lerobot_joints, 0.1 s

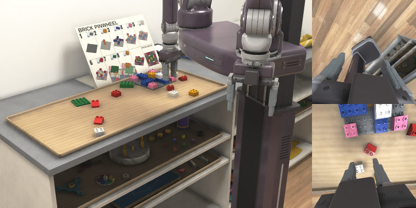R joints 98 26 66 87 2 -1 -34, 25 -454 83, 0 -2 -100, -91 -40 1, 44. L joints 49 1 24 143 0 11 -5, 187 336 281, 1 1 -100, 71 -71 0, 94. Torso joints 832. Base. Camera 837 1161 742, -38 -83 -40, -91 42 -1
{"right_j1.pos": 97.5, "right_j2.pos": 26.1, "right_j3.pos": 66.1, "right_j4.pos": 87.5, "right_j5.pos": 2.3, "right_j6.pos": -0.6, "right_j7.pos": -33.6, "right_grip.pos": 47, "left_j1.pos": 49.4, "left_j2.pos": 1.5, "left_j3.pos": 24.5, "left_j4.pos": 142.6, "left_j5.pos": 0.3, "left_j6.pos": 10.9, "left_j7.pos": -4.6, "left_grip.pos": 100, "t1.pos": 832.5, "forward.pos": 0.0, "left.pos": 0.0, "turn_left.pos": 0.0}

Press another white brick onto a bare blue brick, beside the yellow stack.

{"right_j1.pos": 97.8, "right_j2.pos": 25.6, "right_j3.pos": 70.5, "right_j4.pos": 90.5, "right_j5.pos": -0.3, "right_j6.pos": -6.7, "right_j7.pos": -32.6, "right_grip.pos": 47, "left_j1.pos": 49.4, "left_j2.pos": 1.4, "left_j3.pos": 24.4, "left_j4.pos": 142.6, "left_j5.pos": 0.5, "left_j6.pos": 10.9, "left_j7.pos": -4.9, "left_grip.pos": 100, "t1.pos": 832.4, "forward.pos": -0.2, "left.pos": 0.0, "turn_left.pos": 0.0}
